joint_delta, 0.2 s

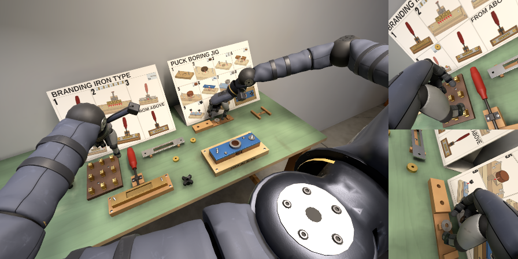R joints 85 29 -104 84 81 -33 9, 613 -35 918, 4 5 -100, 64 77 7, 20, tips 15 23 124, 15 72 125, 6 43 74, -10 40 66, -21 39 60. L joints 94 79 -95 108 69 -59 39, 538 401 1033, 0 0 -100, -100 -5 0, 22, tips 15 -21 124, 15 -72 126, 6 -43 74, -10 -40 66, -22 -39 59. Torso joints 726. Base. Camera 45 340 1454, 68 -30 -67, -48 -88 -9

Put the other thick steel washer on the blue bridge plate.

R487496498491491510500493t500505500i500495500m500500500r500500501l500500500 L500500500500500500500499t500500500i500501500m500500500r500500500l500500500 B500500500
